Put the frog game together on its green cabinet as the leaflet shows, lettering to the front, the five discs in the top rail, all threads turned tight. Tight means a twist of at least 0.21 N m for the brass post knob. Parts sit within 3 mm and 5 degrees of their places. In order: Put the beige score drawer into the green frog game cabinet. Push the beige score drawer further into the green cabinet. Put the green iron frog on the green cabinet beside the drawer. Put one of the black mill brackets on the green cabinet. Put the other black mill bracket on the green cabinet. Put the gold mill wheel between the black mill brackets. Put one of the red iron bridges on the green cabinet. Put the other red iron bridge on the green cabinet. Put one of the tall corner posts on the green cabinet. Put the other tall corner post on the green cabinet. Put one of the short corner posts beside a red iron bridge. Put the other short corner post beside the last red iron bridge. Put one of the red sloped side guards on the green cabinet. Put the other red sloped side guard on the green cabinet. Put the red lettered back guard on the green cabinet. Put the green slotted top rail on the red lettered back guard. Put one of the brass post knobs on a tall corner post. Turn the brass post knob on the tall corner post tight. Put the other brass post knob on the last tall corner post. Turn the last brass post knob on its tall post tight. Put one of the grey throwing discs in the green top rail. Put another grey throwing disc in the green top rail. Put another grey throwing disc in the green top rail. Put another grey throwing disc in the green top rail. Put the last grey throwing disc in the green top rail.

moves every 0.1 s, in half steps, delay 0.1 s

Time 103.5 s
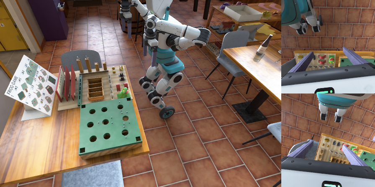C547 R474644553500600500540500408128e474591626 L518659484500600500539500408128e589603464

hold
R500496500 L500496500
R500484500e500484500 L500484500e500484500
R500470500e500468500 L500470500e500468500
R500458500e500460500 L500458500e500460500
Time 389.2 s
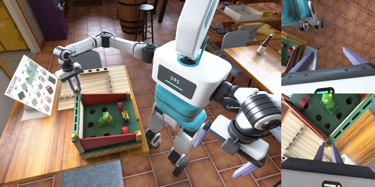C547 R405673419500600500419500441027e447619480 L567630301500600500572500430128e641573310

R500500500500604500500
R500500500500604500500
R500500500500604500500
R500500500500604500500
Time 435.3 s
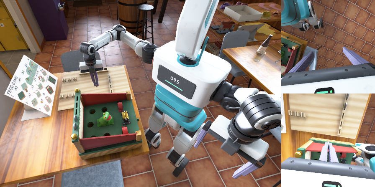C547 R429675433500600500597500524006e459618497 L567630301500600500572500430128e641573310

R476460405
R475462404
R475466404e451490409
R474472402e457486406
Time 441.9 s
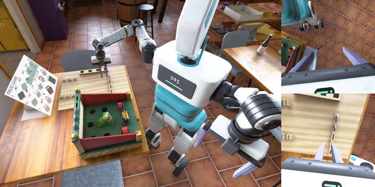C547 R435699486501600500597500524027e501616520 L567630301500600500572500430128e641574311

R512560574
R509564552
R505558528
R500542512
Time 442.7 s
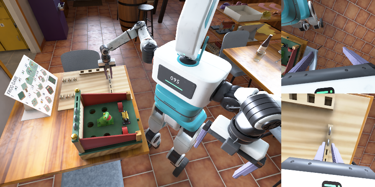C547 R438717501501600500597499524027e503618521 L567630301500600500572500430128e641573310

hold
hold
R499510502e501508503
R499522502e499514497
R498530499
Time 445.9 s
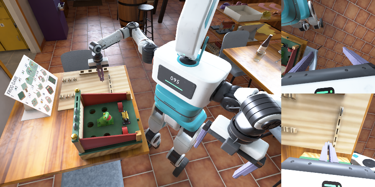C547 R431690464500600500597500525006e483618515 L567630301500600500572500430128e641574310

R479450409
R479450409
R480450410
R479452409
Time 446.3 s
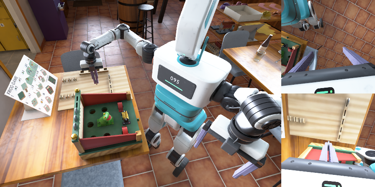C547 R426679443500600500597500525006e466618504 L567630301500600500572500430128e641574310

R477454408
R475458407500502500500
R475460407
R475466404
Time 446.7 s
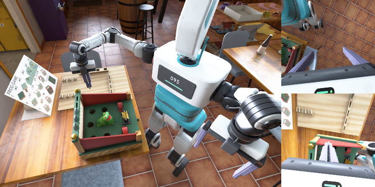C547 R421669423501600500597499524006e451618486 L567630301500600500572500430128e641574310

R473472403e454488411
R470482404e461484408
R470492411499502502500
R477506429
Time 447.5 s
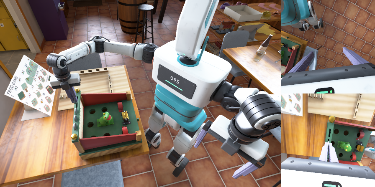C547 R411667392500600500597500524006e440616459 L567630301500600500572500430128e641573310

hold
R500502500
hold
hold
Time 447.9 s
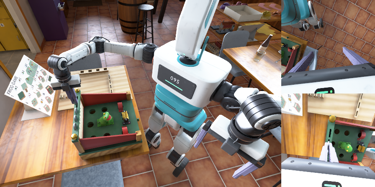C547 R411668392500600500597500523006e440617460 L567630301500600500572500430128e641573310

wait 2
R504504500500500500509
R504508500
R502508501
R502508501
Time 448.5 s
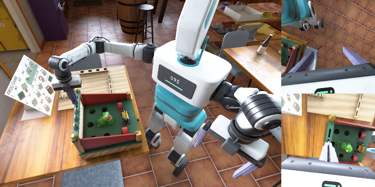C547 R412669392500600500597500523006e440617460 L567630301500600500572500430128e641573310

R500508500
R500508500
R500512500
R500516500
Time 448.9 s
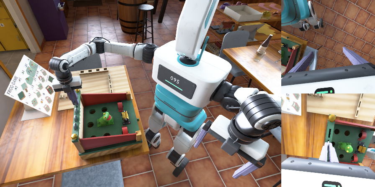C547 R412672392500600500597500524006e440618460 L567630301500600500572500430128e641573310

R500516500
R500512500
R500506500500500500509
hold
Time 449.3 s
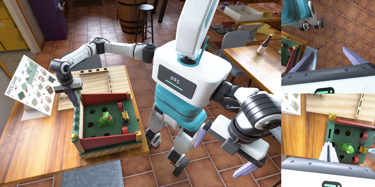C547 R412673392500600500597500523007e440619461 L567630301500600500572500430128e641573310

hold
hold
hold
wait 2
R500504500500500500514
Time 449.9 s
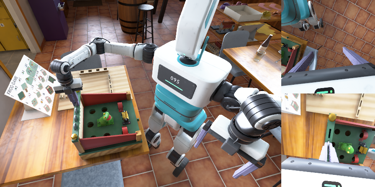C547 R412674392500600500597500524007e440619461 L567630301500600500572500430128e641573310

hold
hold
hold
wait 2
R500486500
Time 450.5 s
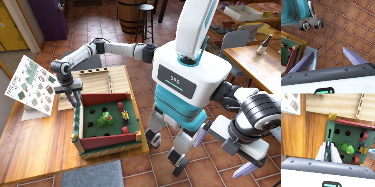C547 R412674392500600500597500524021e440619461 L567630301500600500572500430128e641573310

R501470503
R503458511
R508456526
R519470555500498500500
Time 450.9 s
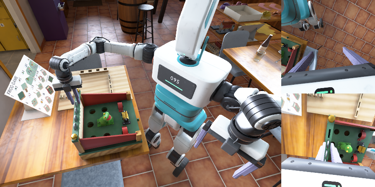C547 R412667394500600500597500524021e441617463 L567630301500600500572500430128e641573310

R527490581500496500503
R528508595
R526520598
R523526599
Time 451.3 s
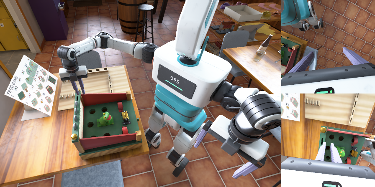C547 R418666412499600500597501525024e448618482 L567630301500600500572500430128e641573310

R521530600501498498500
R519534599
R517536598
R516536597e568504567
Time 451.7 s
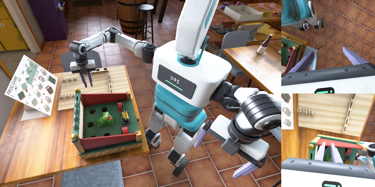C547 R423673434500600500597500526024e463618500 L567630301500600500572500430128e641573310

R514536596e569506561
R513538598e570500550
R513538598e574498548
R513538598
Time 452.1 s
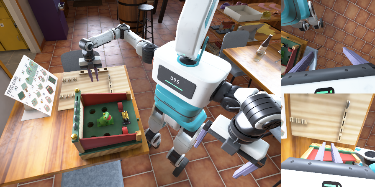C547 R426682456500600500597500526024e479618513 L567630301500600500572500430128e641573310

R513538598
R513540598
R511538597e561498522
R511538597e553504517
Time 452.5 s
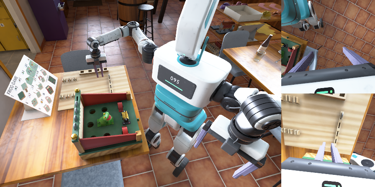C547 R429691478500600500597500526024e494617519 L567630301500600500572500430128e641574310

R513538598e550506513
R513540598500502500500e545500510
R512542595e533506507
R511546589502502501500e525510505
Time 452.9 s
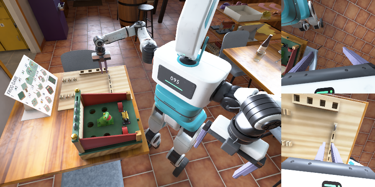C547 R432700500500600499597500525024e504618521 L567630301500600500572500430128e641574310

R509556579502502501500e515512502 Le500498500
R506560557e504514500
R503556532502502501500e494516499
R500544512e494512499
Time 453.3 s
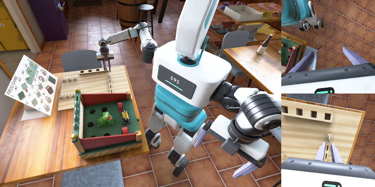C547 R434712515500600499597500524024e505622521 L567630301500600500572500430128e641574311

R501526503e494506499
R500512500e498506499
Re500504500
hold
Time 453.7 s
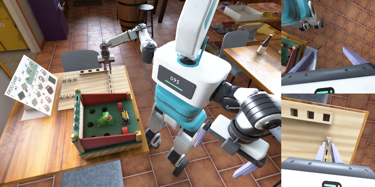C547 R434717516500600500597500524024e504623521 L567630301500600500572500430128e641574310

hold
hold
hold
R503510499
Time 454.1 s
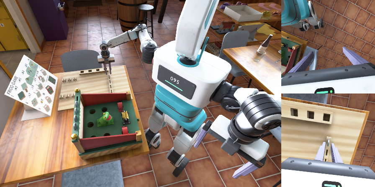C547 R434717516500600500597500524024e504623521 L567630301500600500572500430128e641574311

R503522499
R500530500
R500532500
R498526499
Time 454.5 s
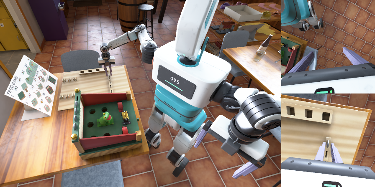C547 R435723515500600500597500524024e503624520 L567630301500600500572500430128e641574311

R498518499
R500510500
hold
hold
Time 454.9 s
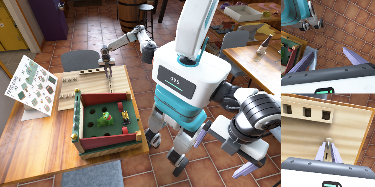C547 R434726515500600500597500524024e502625520 L567630301500600500572500430128e641574311

R500500500500500500476
hold
hold
hold
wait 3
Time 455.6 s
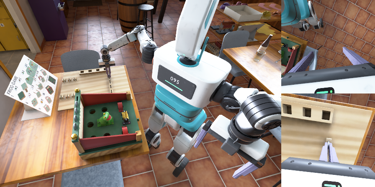C547 R434726515500600500597500524006e502625520 L567630301500600500572500430128e641574311

hold
R500486500
R499470497
R497450489e512490503
R491436476500502500500
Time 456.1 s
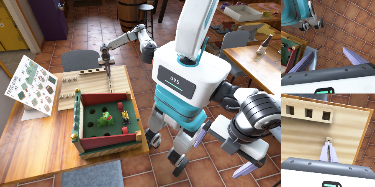C547 R434719514500600500597500524006e503623521 L567630301500600500572500430128e641573310

R484432452500504500500
R476436430498504499500
R469442417498504499500e465494493
R467448414501506498500e455500490
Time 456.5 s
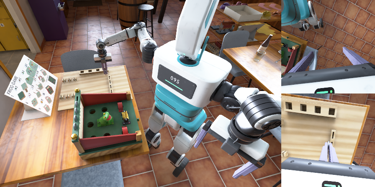C547 R429705501500600500598500521006e499620520 L567630301500600500572500430128e641573310

R465452413500506500500e447496488
R465452413e443496483
R462452413498502499500e439502478
R459452416e433502473
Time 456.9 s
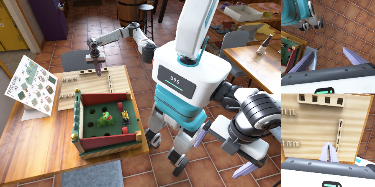C547 R421694481500600500598500518006e487619516 L567630301500600500572500430128e641573310

R458452418500502500500e431500467
R456452417e430500462
R455452418
R454450420
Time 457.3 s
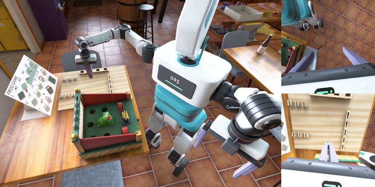C547 R411683463500600500599500517006e471619507 L567630301500600500572500430128e641573310

R455450418
R455452418
R458452418
R464452414
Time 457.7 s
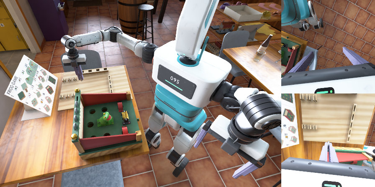C547 R401672444501600500599499517006e456618493 L567630301500600500572500430128e641573310

R471454410
R481456408499498502500
R500462408499496502500
R520470405500494500500e477486445
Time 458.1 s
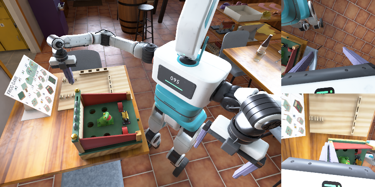C547 R397662424500600500598500518006e446616477 L567630301500600500572500430128e641573310

R542484411500494500500e482484455
R554502423500494500500
R547524442498494499500
R531538462498496499500
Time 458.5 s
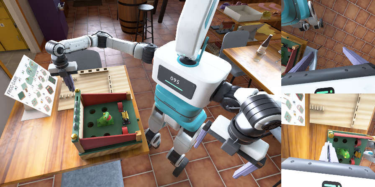C547 R407662407500600500597500523006e443615470 L567630301500600500572500430128e641574310

R515534481
R505522496
R500512500
R499506502
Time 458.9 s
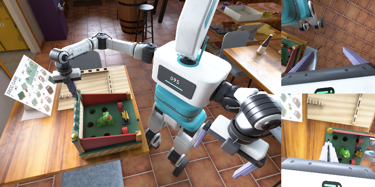C547 R409668404500600500597500523006e443616470 L567630301500600500572500430128e641573310

hold
R500500500
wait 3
R501504498500500500509
R504508498
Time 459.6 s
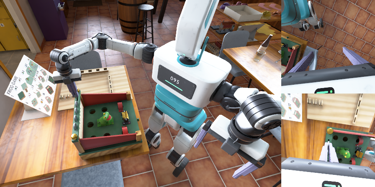C547 R409668404500600500597500523006e443616470 L567630301500600500572500430128e641574310

R503508499
R500508500
R499508502
R499508502
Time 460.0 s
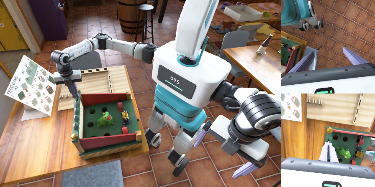C547 R409670404500600500597500523006e443617470 L567630301500600500572500430128e641574310

R500512500
R500516500
R500514500
R500512500
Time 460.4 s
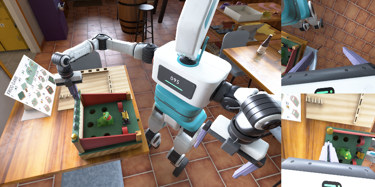C547 R409673404500600500597500523007e443618470 L567630301500600500572500430128e641574310

R500508500
hold
hold
R500506500501498498514
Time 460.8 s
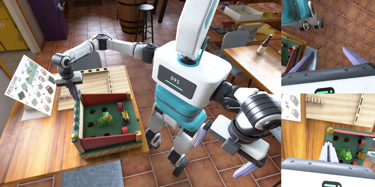C547 R409674404500600500597500523007e443618470 L567630301500600500572500430128e641573310

hold
R500506500500500500500
hold
hold
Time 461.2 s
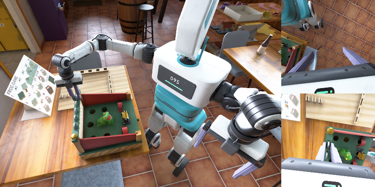C547 R409675404500600500597500524021e443618470 L567630301500600500572500430128e641574310

hold
hold
hold
R500488500
R500472500
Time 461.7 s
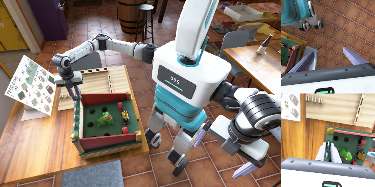C547 R409674404500600500597500524021e443618470 L567630301500600500572500430128e641574310

R502450501
R501440505500500500505
R510452522
R522472543500500500514
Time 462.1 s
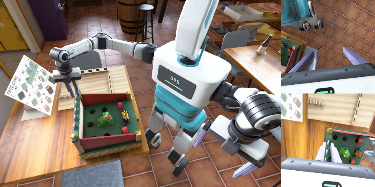C547 R409663405500600500597500524021e443615471 L567630301500600500572500430128e641573310

R533486567
R540496586501500498509
R544498592
R543498594501500498509
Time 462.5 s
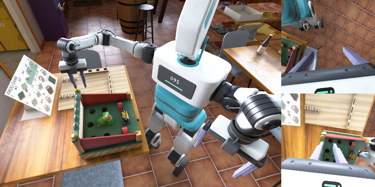C547 R417661421500600500597500524044e451617487 L567630301500600500572500430128e641574310

R544498592
R542498587501500498505
R535498576
R529500561
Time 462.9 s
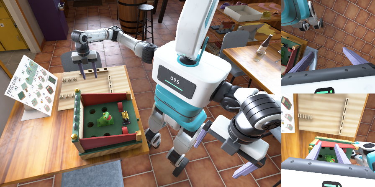C547 R427660441500600500597500524058e465619503 L567630301500600500572500430128e641574310

R520500542e532512525 Le498500499
R511500525
R503500511
R501500503500500500503
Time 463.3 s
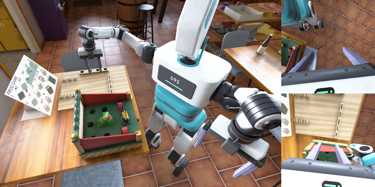C547 R431660449500600500597500524058e470620507 L567630301500600500572500430128e641574310

hold
hold
hold
R500500500
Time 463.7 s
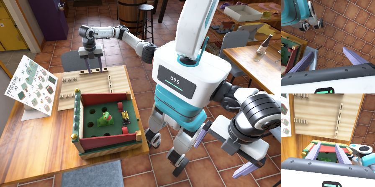C547 R431660449500600500597500524061e470620507 L567630301500600500572500430128e641574310

hold
hold
hold
hold
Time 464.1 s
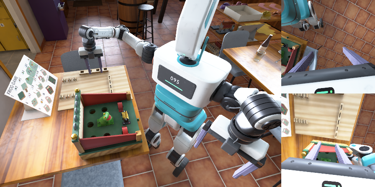C547 R431660449500600500597500524061e470620507 L567630301500600500572500430128e641574310

hold
hold
